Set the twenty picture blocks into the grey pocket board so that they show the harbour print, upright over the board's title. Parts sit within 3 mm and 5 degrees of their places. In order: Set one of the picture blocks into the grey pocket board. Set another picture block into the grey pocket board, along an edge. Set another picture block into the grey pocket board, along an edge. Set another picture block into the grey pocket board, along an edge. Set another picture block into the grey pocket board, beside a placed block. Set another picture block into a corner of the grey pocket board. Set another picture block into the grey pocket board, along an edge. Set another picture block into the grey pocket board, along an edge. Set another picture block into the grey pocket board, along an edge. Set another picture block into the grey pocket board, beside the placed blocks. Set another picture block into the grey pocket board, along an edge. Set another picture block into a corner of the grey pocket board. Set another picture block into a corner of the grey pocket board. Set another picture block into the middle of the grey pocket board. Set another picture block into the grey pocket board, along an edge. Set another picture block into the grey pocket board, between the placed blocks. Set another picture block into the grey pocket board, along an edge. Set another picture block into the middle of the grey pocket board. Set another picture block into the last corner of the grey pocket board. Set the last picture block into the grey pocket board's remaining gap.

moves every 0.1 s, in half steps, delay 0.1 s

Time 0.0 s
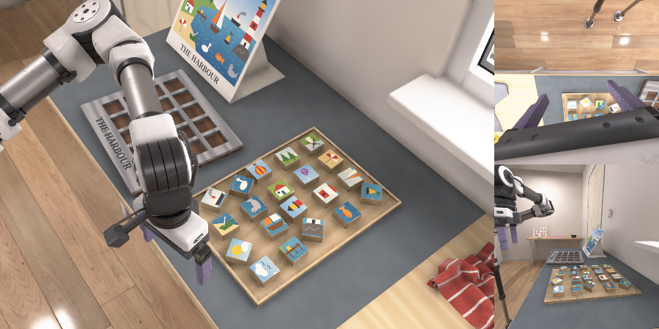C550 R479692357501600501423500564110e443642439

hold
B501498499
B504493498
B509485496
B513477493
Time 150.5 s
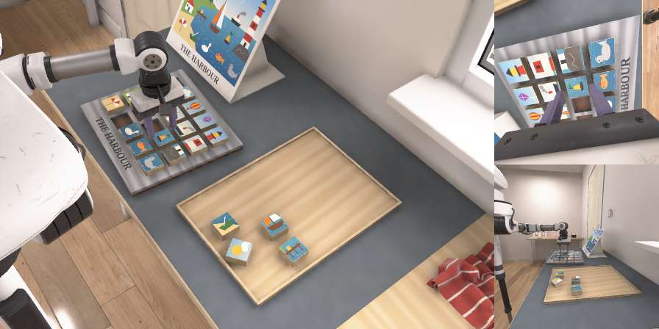C550 R458732466500600500418500443048e372680438

R554488419500436500500
R565494401500422502500
R572496392500416502500
R573500387500412500500
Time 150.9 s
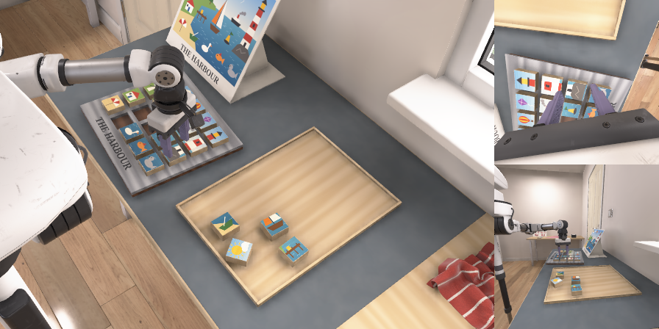C550 R469730449499600500452500412051e378680442

R573504387500410500500e591512549
R573508387498410500500
R573512387498412498500
R568514394498416498500
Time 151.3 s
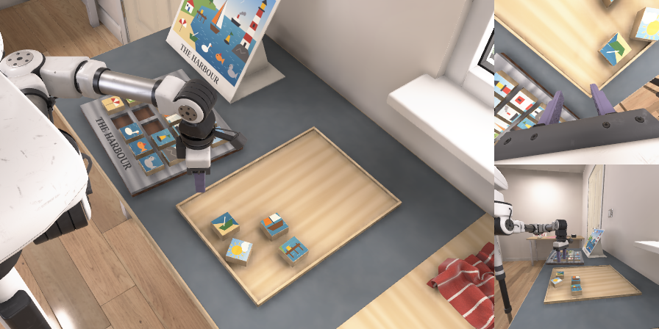C550 R485731426499600501513501401051e397681453

R560518406500424500500e615520526
R544526430500444500500
R527530455500464500500
R513520480498482500500
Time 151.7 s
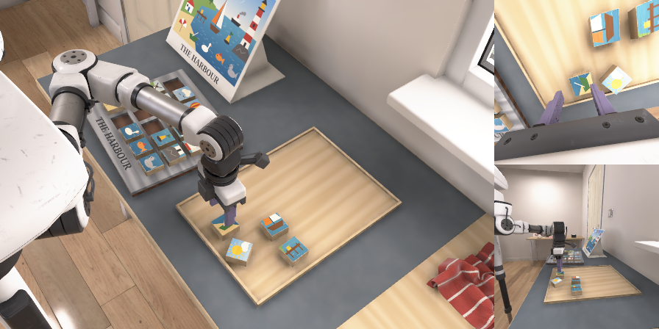C550 R496735409500600501557501418051e420684458

hold
hold
hold
R500508500
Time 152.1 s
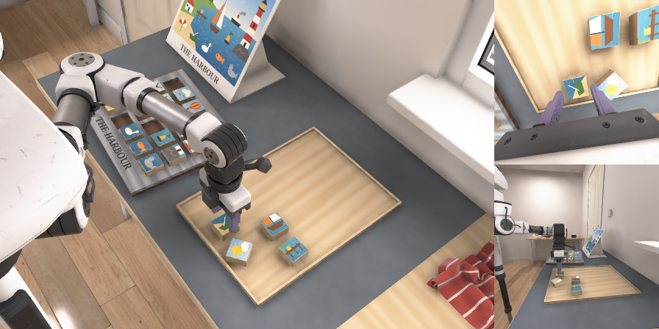C550 R497737407499600501561501421051e424686458

R500518500
R500528500
R500530500
R500522500
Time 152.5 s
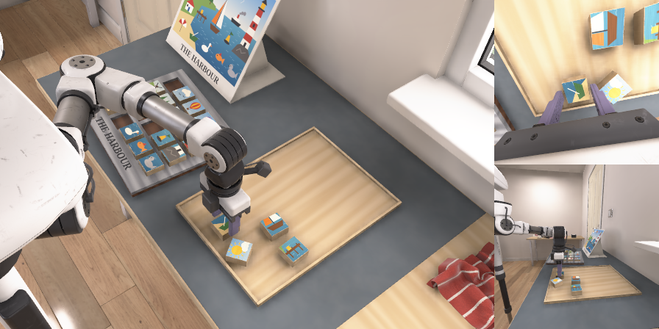C550 R497741407499600501561501421051e423687458

hold
hold
R500498500500502500483
hold
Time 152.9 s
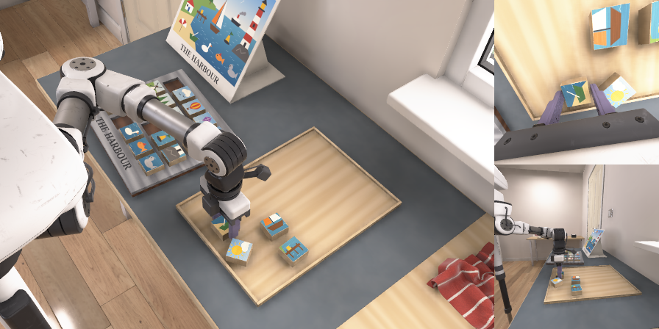C550 R497743407499600500561501421051e423689458

R500500500
hold
hold
hold
hold
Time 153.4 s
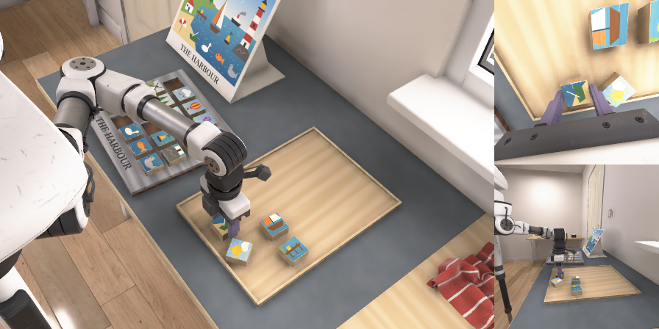C550 R497743407499600500560501420045e423688458

hold
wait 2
R500486500
R500472500
R500458500
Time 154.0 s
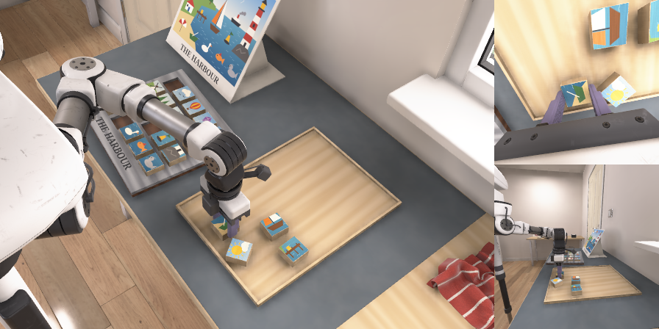C550 R497742407499600500560501420044e423688458

R498452502
R490456514500506500500
R478468528500516500500
R455478552500532500500e419494488
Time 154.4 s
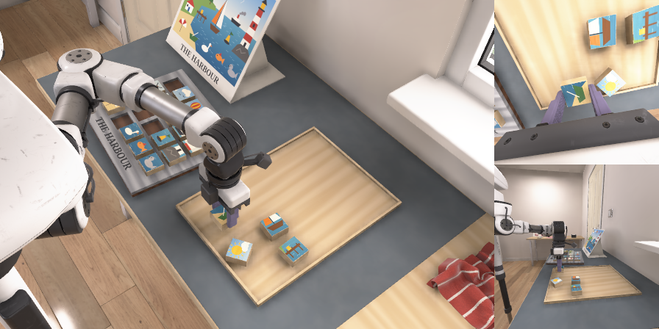C550 R496733408499600501559501419044e422683458

R435484575500546500500
R421488593502556498500
R415490600502560500500
R411492603502564502500e371496441
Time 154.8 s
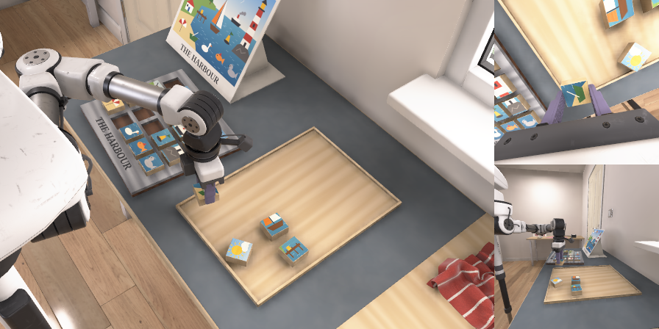C550 R484729422500600500532500405044e400682454

R409494603500564502500e391502436
R409496603500564500500
R409498605502564500500
R411502605502566502500
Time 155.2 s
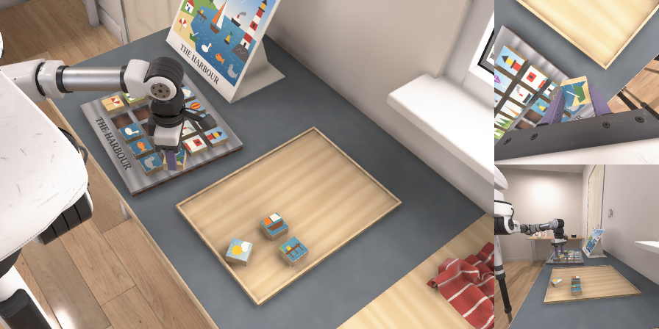C550 R465728443500600500488500401044e376682440

R411504603502566502500
R409506603502566502500e459500458
R409508603502564502500e473504468
R416512598500560502500
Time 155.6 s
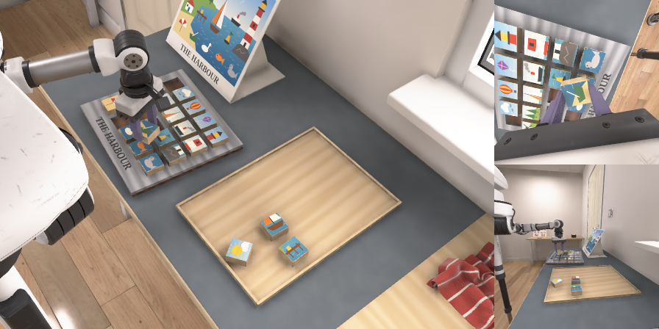C550 R446728465499600501445500417044e364680430

R426514586500554502500
R445518563502540502500
R466522540502526502500
R487532518
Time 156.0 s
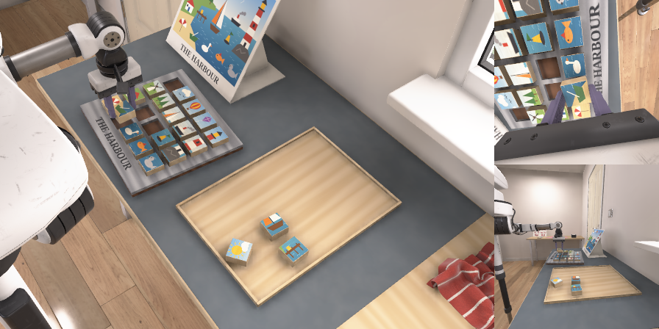C550 R431731482499600500418499443044e361680426

R499538506500504500500
R502528502
hold
hold
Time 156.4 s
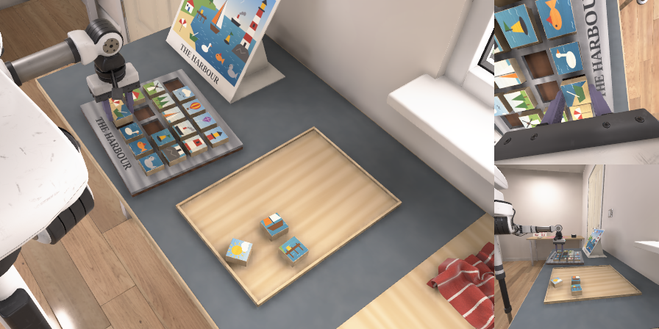C550 R429737485498600501415499447044e361683426

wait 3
R502502500500502500500
R502504500
R502508500
R500510500
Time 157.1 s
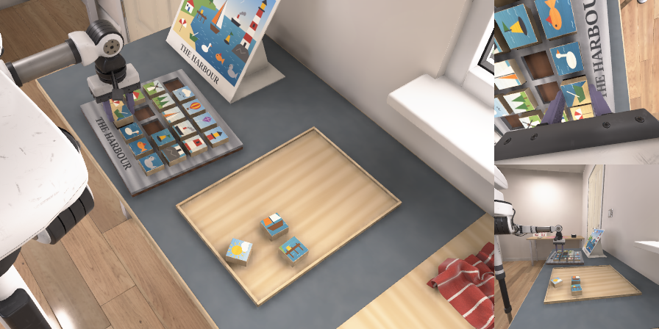C550 R429738485499600501415499448044e361683426

R500512500
R500512500
R500510500
R500506500
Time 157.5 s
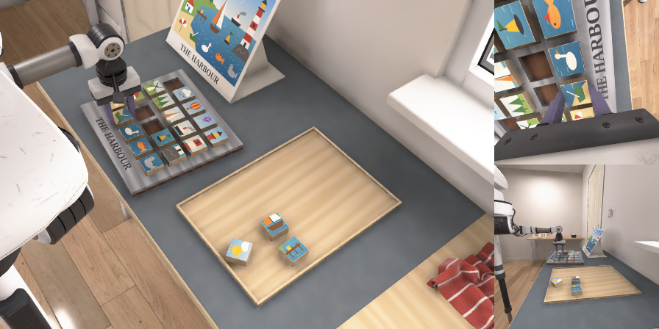C550 R429740485499600501415499448044e361684426

hold
hold
R500502500500500500510
R500502500500500500504
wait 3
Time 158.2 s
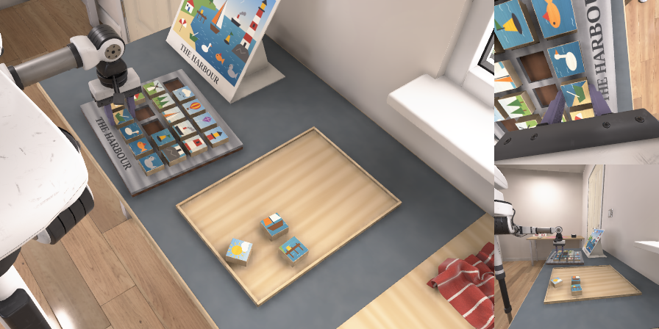C550 R429741485498600501415499448046e361684426

hold
hold
R500486500
R500472500
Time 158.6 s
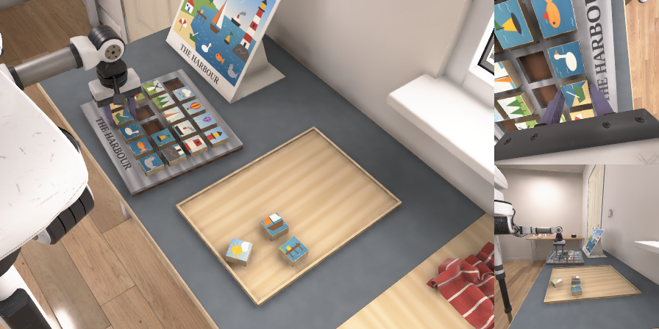C550 R429741485498600501415499448048e361685426

R500460500
R502460498e498488500
R511466490500496500500
R523476480500488500507
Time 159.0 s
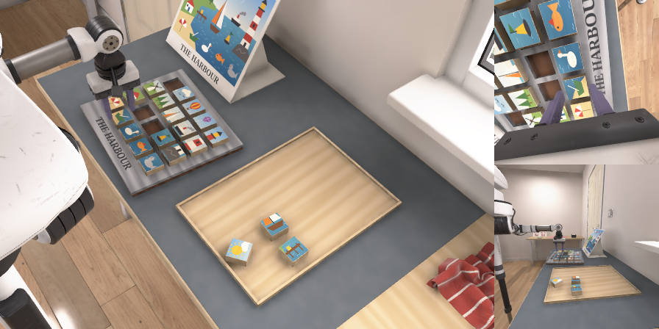C550 R429734485499600501415499448048e361681426

R549484462500476500500
R572488442500466500500
R588492428500458500500
R595494420500454498500
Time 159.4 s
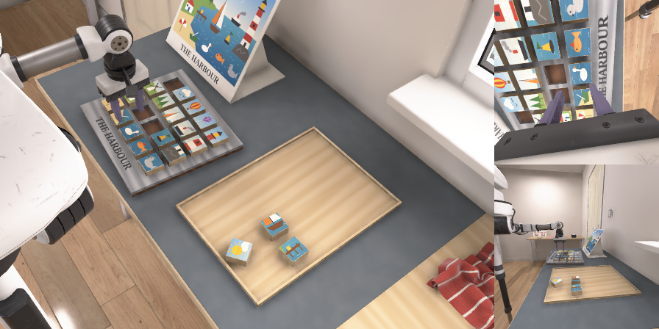C550 R439730477498600501424499435048e363680429

R598496418500452498500
R599496420500452498500e556510550
R599498420498452498500e567510554
R598500418498450498500e580508556
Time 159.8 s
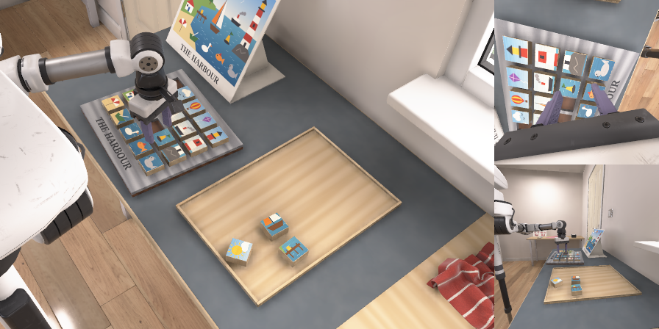C550 R459729461499600502449501414055e372681438

R598500418498450500500e586504557
R598502418500452500500e598506556
R597504420500452498500
R597506420500452498500
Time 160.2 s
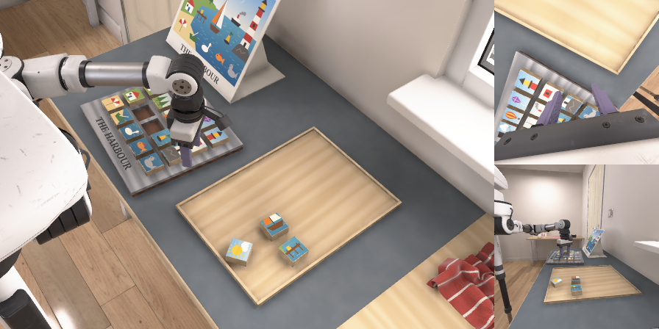C550 R479729444499600501482501402055e391682450

R599508420498450498500
R598510418498452500500
R596512418500452500500e633510520
R595512420500452500500e633514508
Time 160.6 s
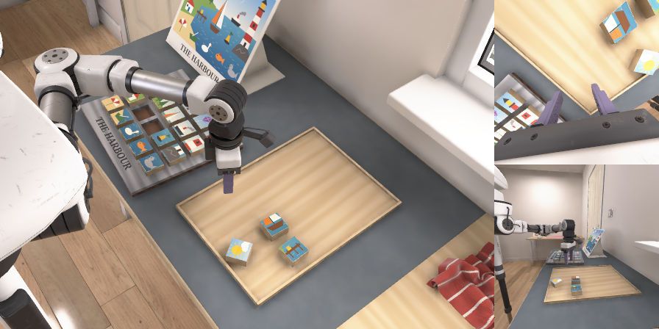C550 R500731427499600501516501401055e416683458

R591512425500454498500e627514496
R583514432500460498500e608512491
R559520450500470498500
R538522470500480498500
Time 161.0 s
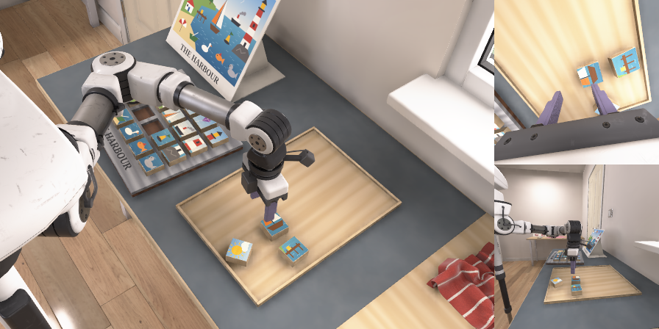C550 R519734411499600501547501412055e442685458

R516514485
R505504495500498500500
hold
hold
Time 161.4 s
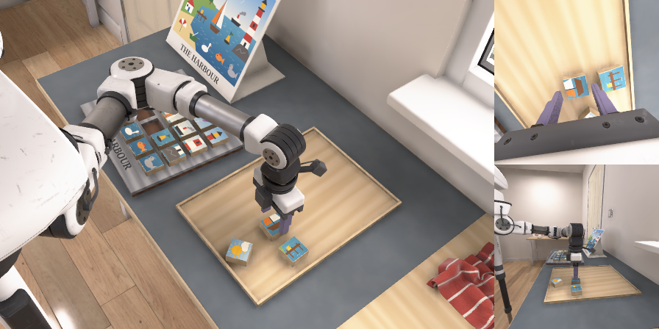C550 R524736407500600501555501416055e449687456

R500510502
R500520502
R500528502
R500530500
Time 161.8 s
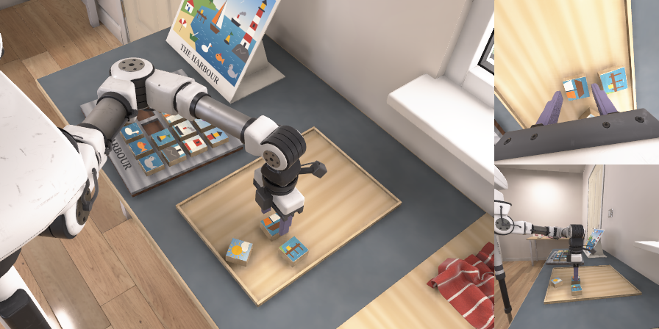C550 R524738407500600501554501416055e449688456

R500520500
hold
hold
R500500500500500500479
hold
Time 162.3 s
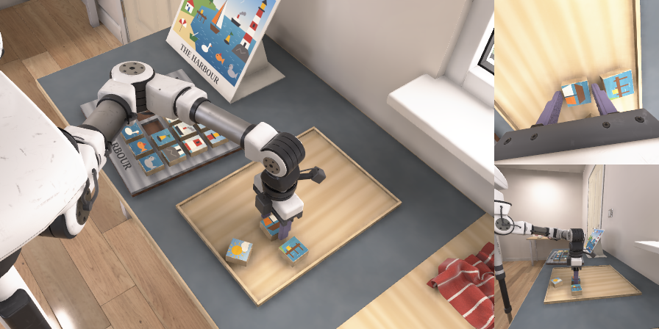C550 R524742407500600501554501416055e448689456

hold
hold
hold
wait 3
R500488500
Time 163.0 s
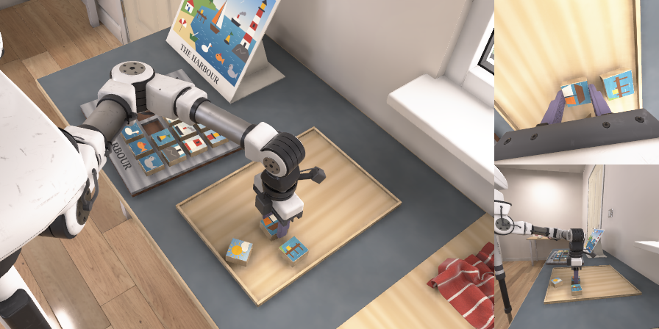C550 R524742407500600501554501416044e448689456

R500472500
R500456500
R498450502
R490458512500506500500
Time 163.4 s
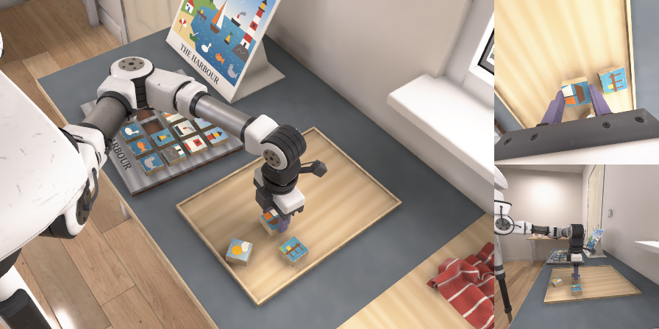C550 R524736407500600501554501416044e449687456

R475470524500516500500
R451480548500530500500e431496511
R428484570500544500500e396500510
R412488587500554500500
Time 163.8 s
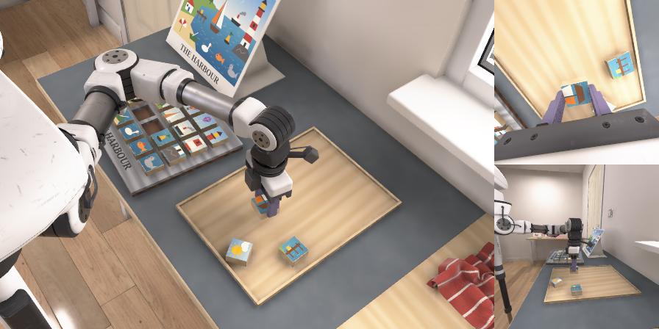C550 R517730414500600501541501409044e442683458

R405490594500558500500
R402492596500560500500
R402494596500562502500e366502474
R402496596500562502500
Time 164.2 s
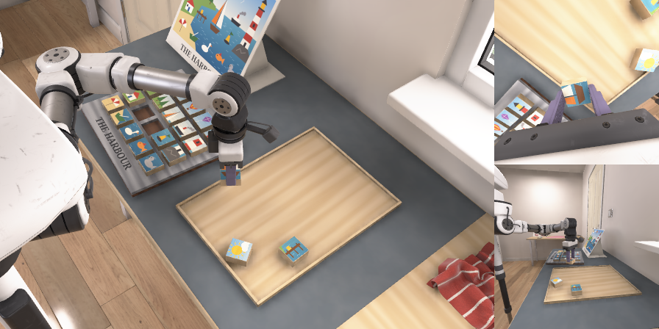C550 R497728434500600501500501400044e413682457

R402500596500562502500
R400502599502562500500
R400504599502562500500
R402506598502562502500e422498454
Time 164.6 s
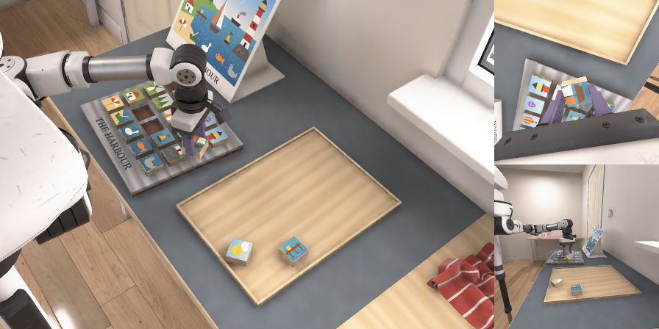C550 R476728454500600500457500410044e389682449

R404508596500562502500e437500457
R407510590500558502500e445500460
R415512580500552500500e461500468
R438516558502538502500
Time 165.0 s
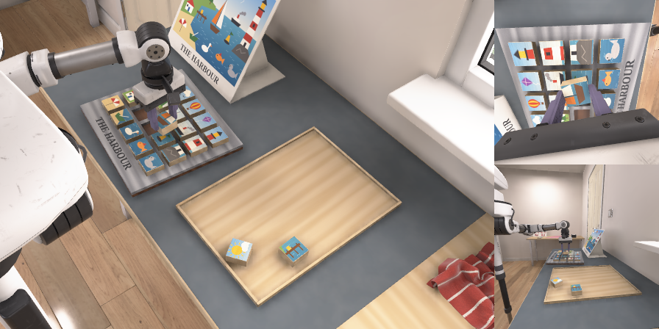C550 R456730473499600500424500435044e375682439

R463522538502524502500
R484532517502512500500
R497538505500504500500
R500526500
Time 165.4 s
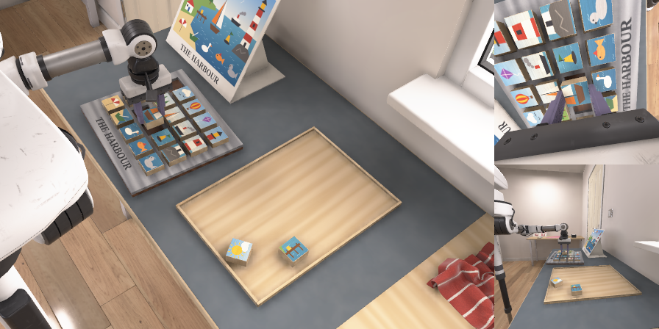C550 R449735480499600501415500448044e371683436

R502510500
hold
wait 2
R502502500
R502506500
